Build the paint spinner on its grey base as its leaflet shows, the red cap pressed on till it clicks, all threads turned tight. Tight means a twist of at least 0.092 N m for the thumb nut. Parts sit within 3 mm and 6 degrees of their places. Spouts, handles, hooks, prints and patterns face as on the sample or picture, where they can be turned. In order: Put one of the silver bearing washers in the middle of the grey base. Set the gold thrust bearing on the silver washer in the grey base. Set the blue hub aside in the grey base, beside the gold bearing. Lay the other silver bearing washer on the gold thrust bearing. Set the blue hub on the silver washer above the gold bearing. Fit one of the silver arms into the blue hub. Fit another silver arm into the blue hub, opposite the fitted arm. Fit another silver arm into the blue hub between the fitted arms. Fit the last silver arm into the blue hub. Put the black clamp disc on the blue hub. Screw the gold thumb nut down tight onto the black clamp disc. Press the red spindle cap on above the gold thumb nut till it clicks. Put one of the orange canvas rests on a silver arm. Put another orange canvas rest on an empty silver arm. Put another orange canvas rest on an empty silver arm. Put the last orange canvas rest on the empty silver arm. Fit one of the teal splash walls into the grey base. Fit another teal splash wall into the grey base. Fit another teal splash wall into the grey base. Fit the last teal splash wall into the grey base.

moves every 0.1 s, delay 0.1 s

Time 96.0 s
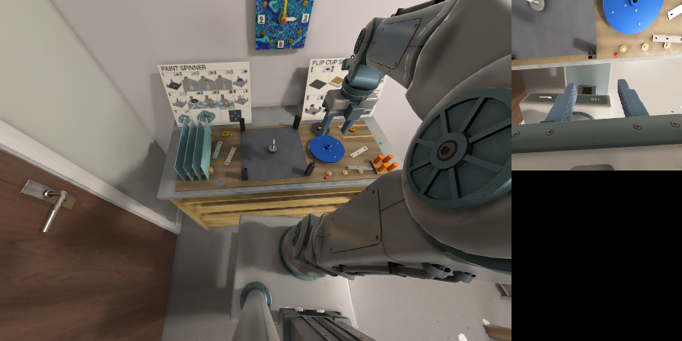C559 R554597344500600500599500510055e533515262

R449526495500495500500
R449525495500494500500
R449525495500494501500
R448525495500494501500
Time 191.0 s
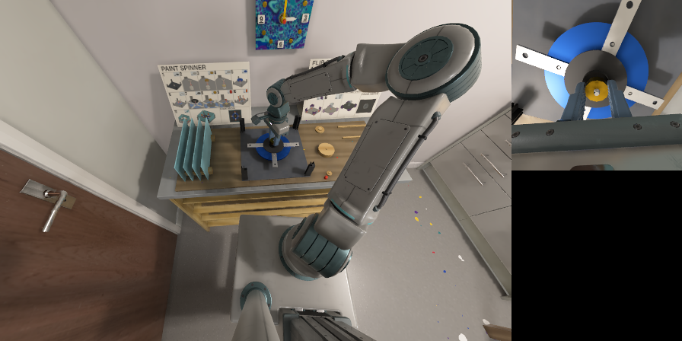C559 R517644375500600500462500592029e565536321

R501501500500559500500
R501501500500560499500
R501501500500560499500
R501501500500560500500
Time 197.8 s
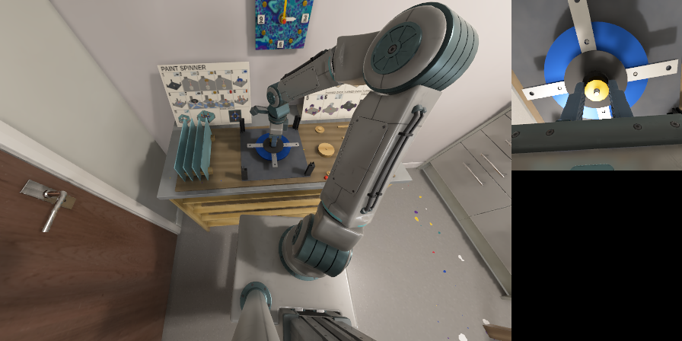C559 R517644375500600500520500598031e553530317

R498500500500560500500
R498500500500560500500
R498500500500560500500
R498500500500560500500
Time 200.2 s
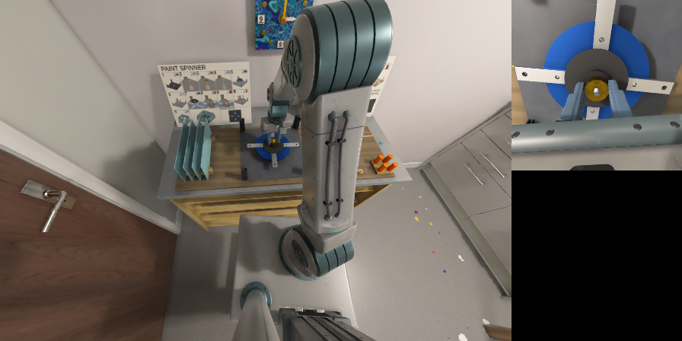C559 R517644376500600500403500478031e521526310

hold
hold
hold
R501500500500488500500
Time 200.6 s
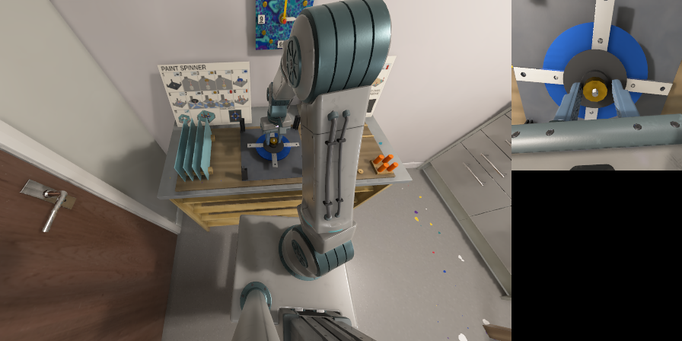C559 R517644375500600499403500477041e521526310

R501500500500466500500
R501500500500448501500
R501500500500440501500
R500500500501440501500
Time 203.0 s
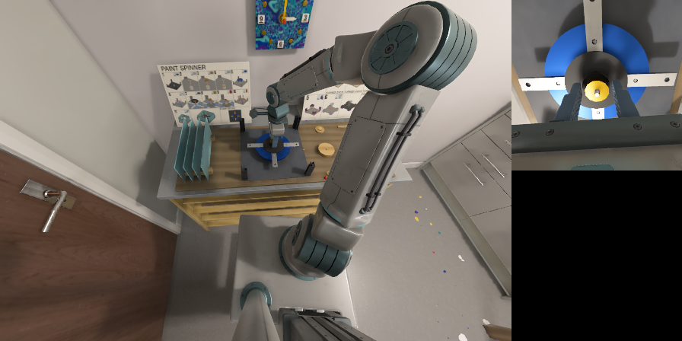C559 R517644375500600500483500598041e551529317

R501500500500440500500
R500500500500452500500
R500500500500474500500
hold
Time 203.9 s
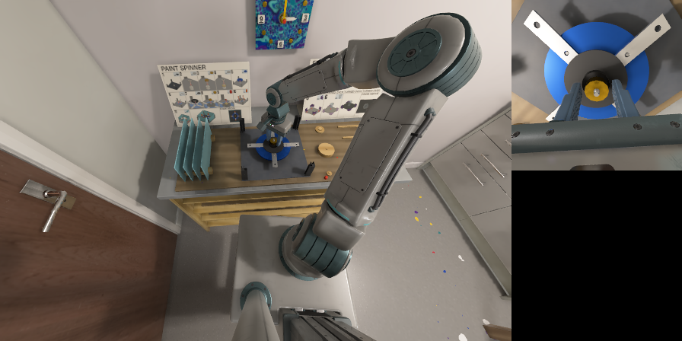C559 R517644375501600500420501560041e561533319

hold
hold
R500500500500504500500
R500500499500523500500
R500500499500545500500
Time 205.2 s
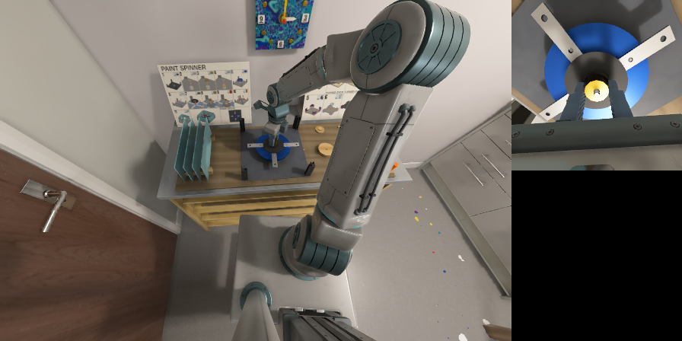C559 R517644375500600500558500582030e545527315

R500501499499560500500e487498498
R500501499499560499500
R499501499499560499500
R499501499500561500500
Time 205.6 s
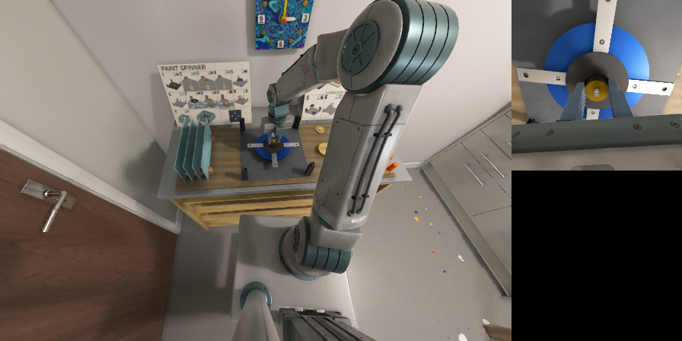C559 R517644375500600500599500512030e540526314

R499501499500561500500
R499501499500560500500
R499501499499560500500
R499501499499560500500
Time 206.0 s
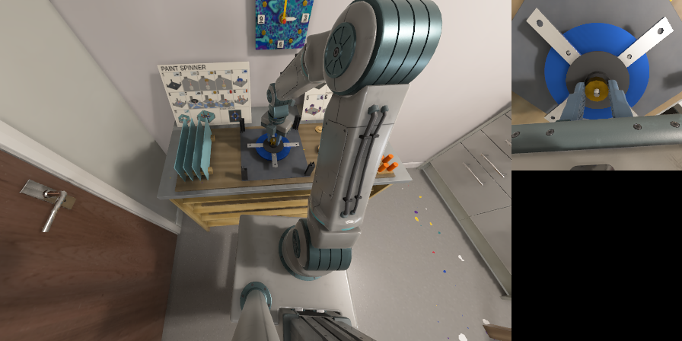C559 R517644375500600500576500435030e534526312

R499501499499560499500
R499501499500560499500
R499501499500560499500
R499501499499560500500e490501499
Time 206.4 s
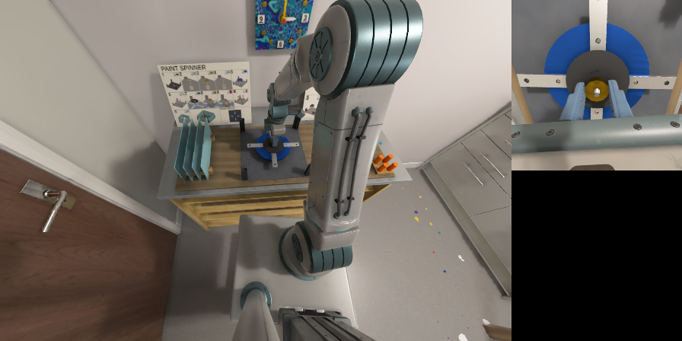C559 R517644375500600500503500400030e528525311

R499501499499560500500
R499501499500560500500
R499501499499560500500
R499501499499557500500
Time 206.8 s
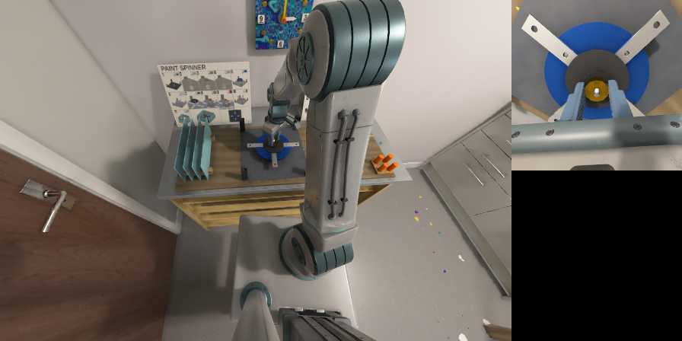C559 R517644375500600500428500430030e523526310

R499501499499538500500
hold
hold
hold
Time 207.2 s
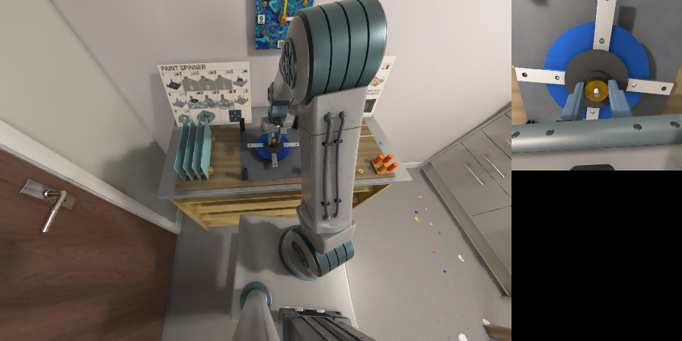C559 R517644375500600500402500478030e520526310

R500501499500499500511
hold
hold
hold
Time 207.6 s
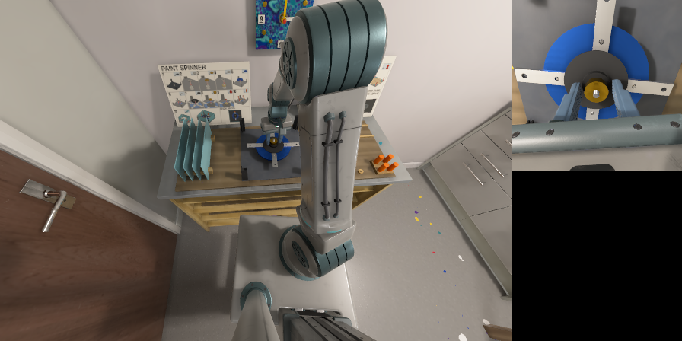C559 R517644375500600500403500477041e520526310

R500500500500488500500
R500500500500466500500
R500500501500448500500
R500500501500440501500
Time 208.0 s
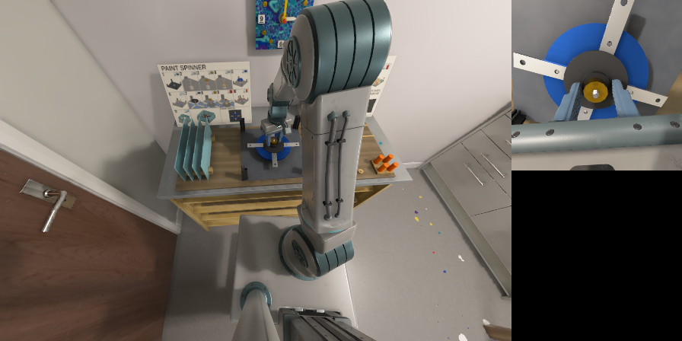C559 R517644375500600500413500450041e521526310

R500500500500439501500
R501500500500440500500
R500500500500440500500
R500500500500440500500
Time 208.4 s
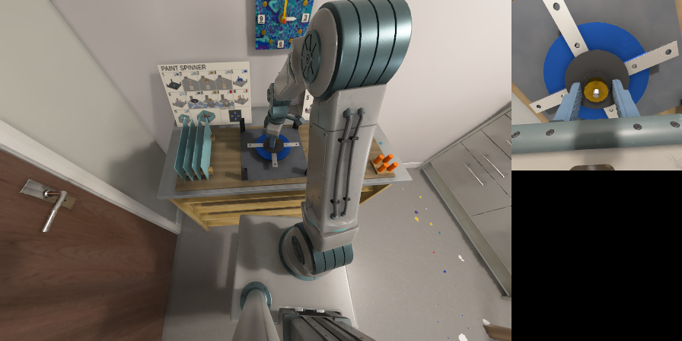C559 R517644375500600500478500402041e526526311

R500500500500440501500
R500500500500440501500
R500500500500440500500
R500500500500439500500
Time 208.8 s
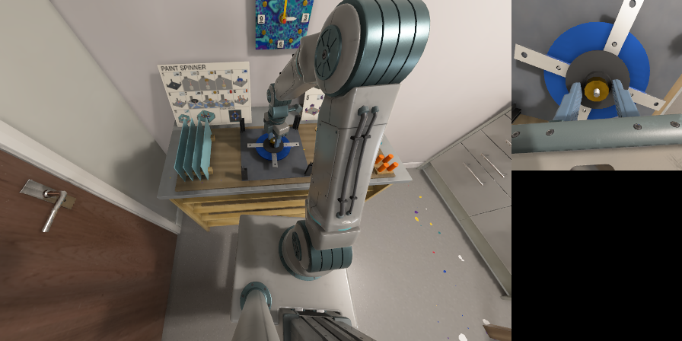C559 R517644375500600500557500418041e531526312

R500500499500439500500
R500500500500440501500
R500500500500440500500
R500500500500440500500
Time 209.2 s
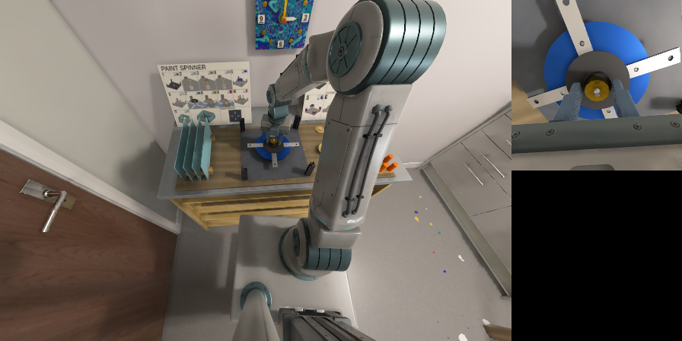C559 R517644375500600500599500487041e536526313

R500499500500440500500e518502505
R501499500500440500500
R501500500500440500500
R500501499499440500500
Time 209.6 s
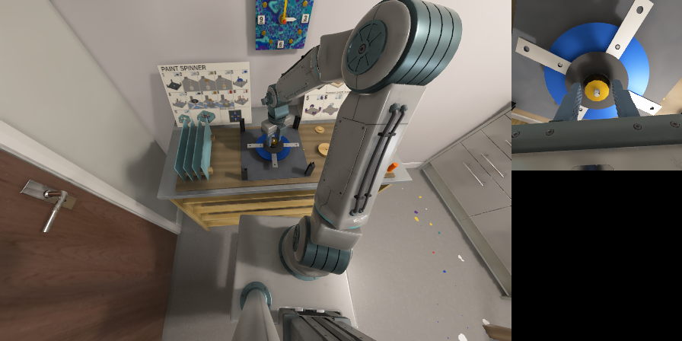C559 R517644375500600500576500565041e542527315

R499500500500440500500
R500499501500440501500
R500500500500440501500
R501500500500440500500
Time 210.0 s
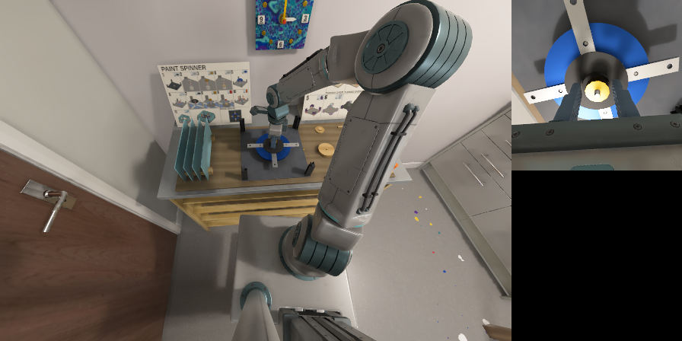C559 R517644375500600499503501600041e549529316

R500500499500440500500
R500500500500440500500
R500500500500452500500e520509505
R500500501500474500500
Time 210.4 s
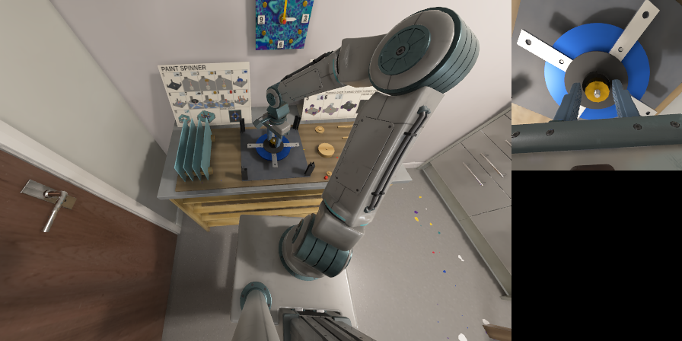C559 R517645375500600499429501570041e556531318

R500500500
hold
hold
hold
hold
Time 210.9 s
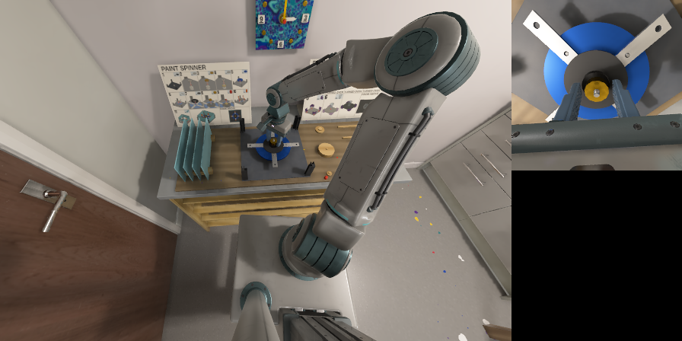C559 R517644375500600499420501560041e560533319

R500500500500500500485
hold
hold
hold
R500500499500512500496
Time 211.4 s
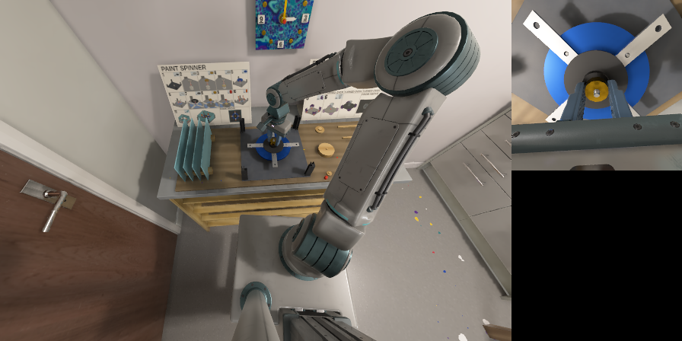C559 R517644375500600499420501560030e560533319

R500500499500534500500
R500500499500553500500
R500500499500560500500
R500500499500560500500
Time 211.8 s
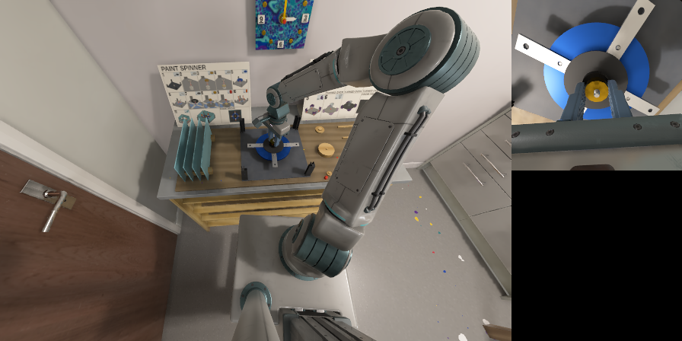C559 R517644375500600500450500587029e555531318

R500500499499560500500
R500500499499560499500
R501500499499560499500
R500500499500560499500
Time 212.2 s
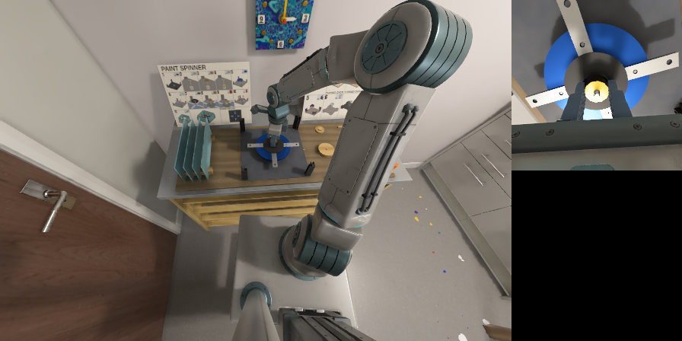C559 R517644375500600500530500595029e547528316

R500500499500561500500
R500500499500561500500
R500500499500560500500
R500500498499560500500
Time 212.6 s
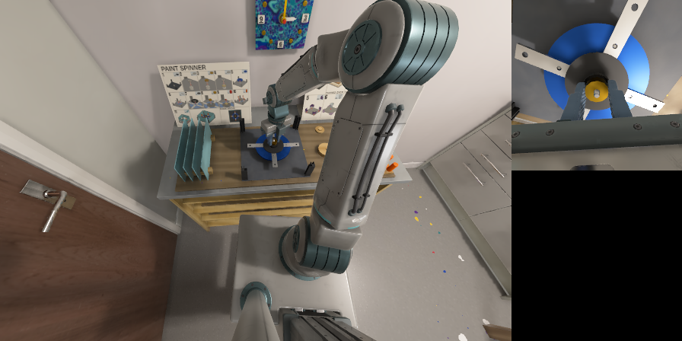C559 R517644375500600500591500542029e540527314

R500500498499560500500
R499500498500560500500
R499500498500560500500
R499500498499560500500e490500498
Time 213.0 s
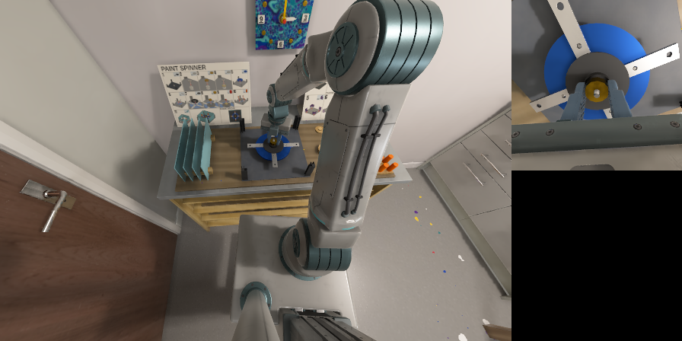C559 R517644375500600500592500461029e534526313

R499500498499560500500
R499500499499560500500
R499500499499560500500
R499500499499560500500
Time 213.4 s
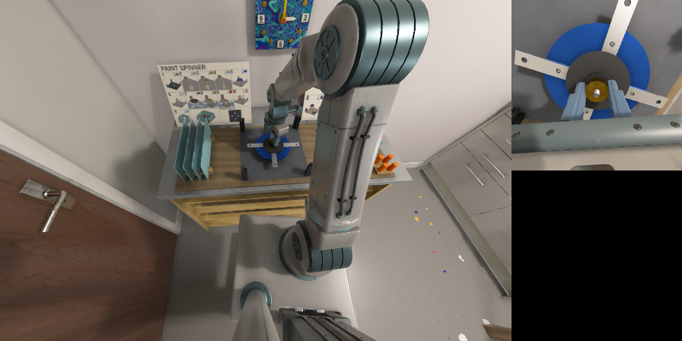C559 R517644375500600500534500406029e530526312

R499500499499561500500
R499500499499561500500
R499500499499560499500
R499500499499560499500
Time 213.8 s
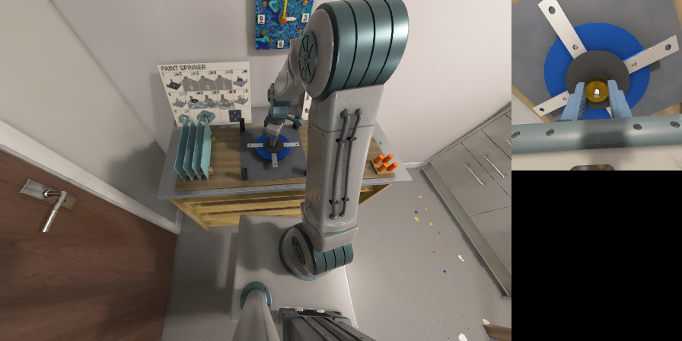C559 R517644375500600500453500412029e524526311

R499500499499560500500
R499500499500548500500
R500500499500526500500
hold
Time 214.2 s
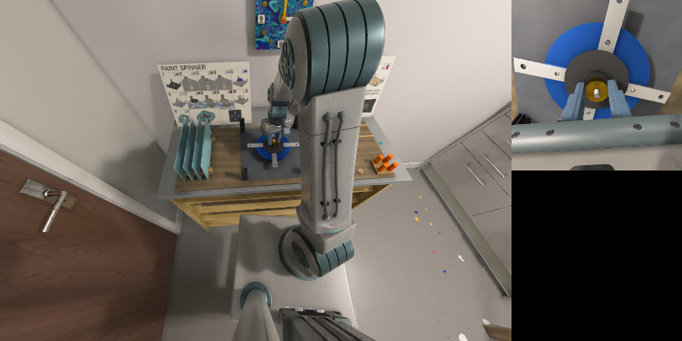C559 R517644375500600500404500471029e519526310

hold
R500500499499499500512
hold
R500500500
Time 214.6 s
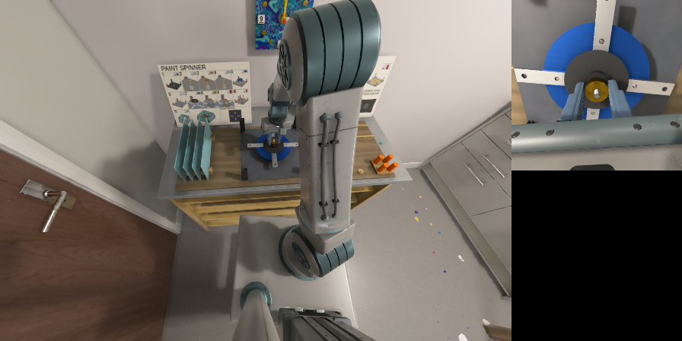C559 R517644375500600500403500478041e518526310

R500500501500500500500
R500500500500496500500
R500500500500477500500
R501500500500456500500
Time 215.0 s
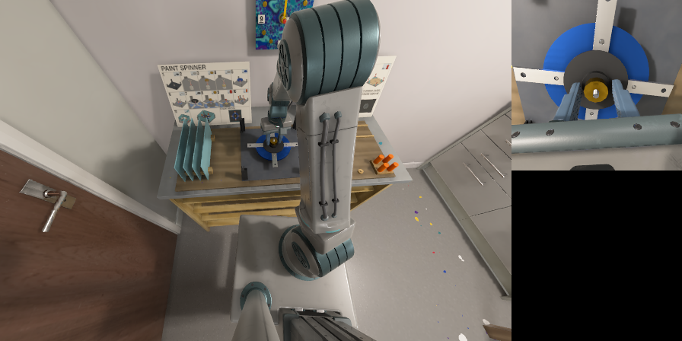C559 R517644375500600499404500473041e519526310

R501500501501444501500
R500499500501441501500
R500499500500440501500
R500500500500440500500
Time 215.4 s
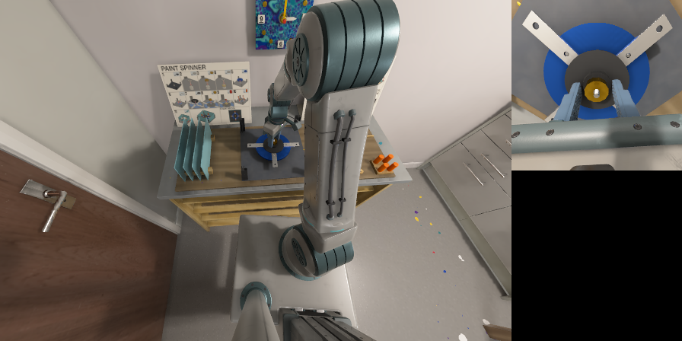C559 R517644375500600500448500414041e523526311

R500501500500441500500
R500500500500441500500
R500500500500441500500
R500500500500440501500
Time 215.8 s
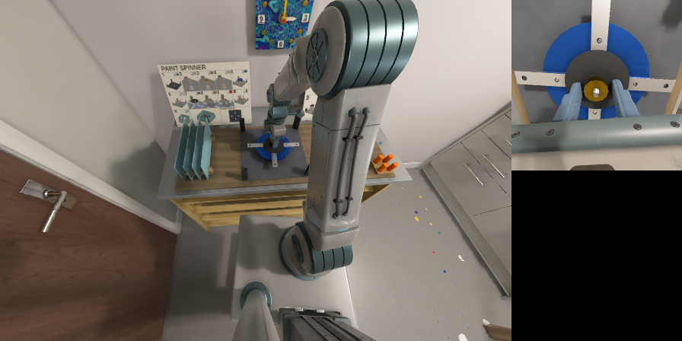C559 R517644375501600500527500404041e528526312

R500500500500440501500
R500500500500441500500
R500500500500441500500
R500500500500440500500
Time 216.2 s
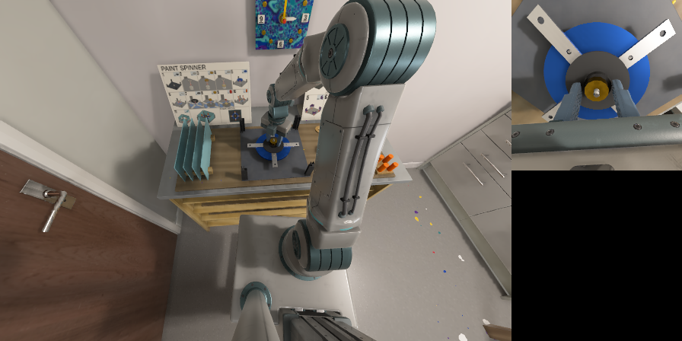C559 R517644375500600500589500455041e533526312

R501500500500440500500
R500500500500441500500e517502504
R500500499500441500500
R500499500500441500500
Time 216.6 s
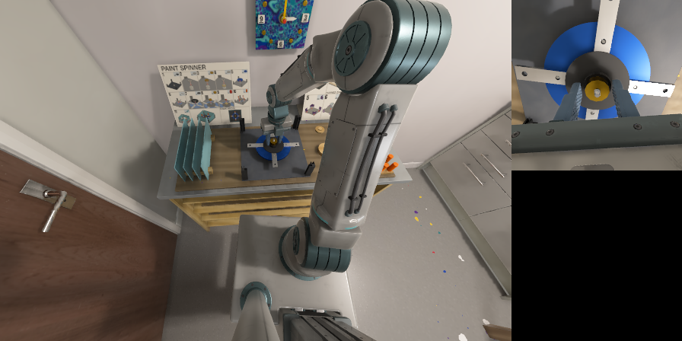C559 R517644375500600500594500534041e538526314

R500500500500440500500
R500500500499440500500
R501500500499441500500
R501499500500441501500
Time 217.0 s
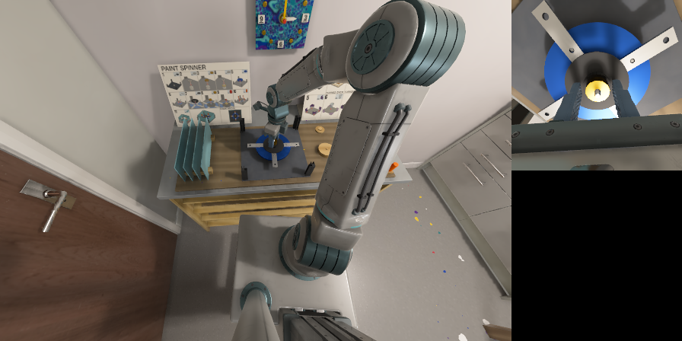C559 R517644375501600499538501592041e545528315

R500500500500441501500
R500500500500444500500
R500500500500463500500
hold
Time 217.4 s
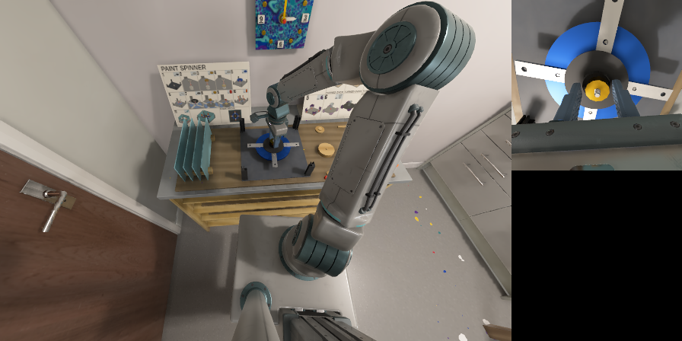C559 R517644375500600499462501593041e551529317

hold
R500500500500500500500
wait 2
R500500500500500500485
hold
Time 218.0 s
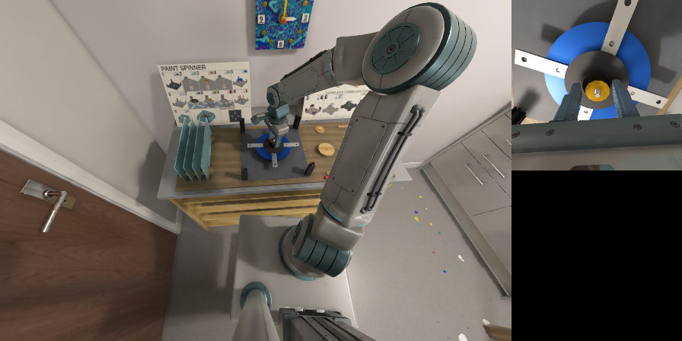C559 R517644375500600499457501590041e553530317

hold
hold
R500500499500512500500
R500500499500533500495
